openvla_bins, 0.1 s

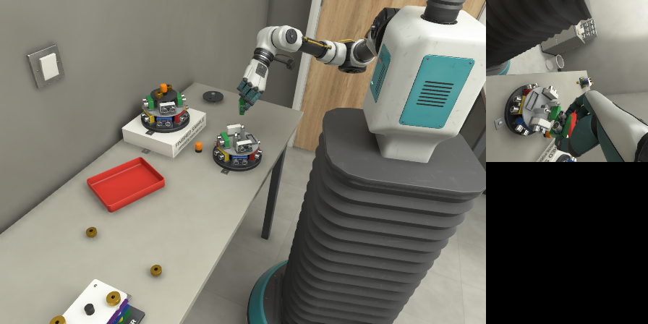R 0 -188 1138, -57 67 48, 9 63 -77, 28, tips 15 17 124, 15 75 125, 6 45 63, -10 42 56, -22 42 51. Base. Camera 737, 7 -78 -63

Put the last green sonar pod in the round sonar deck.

136 141 128 131 115 118 35 128 128 128 128 128 128 128 128 128 128 128 128 128 128 128 128 128 128
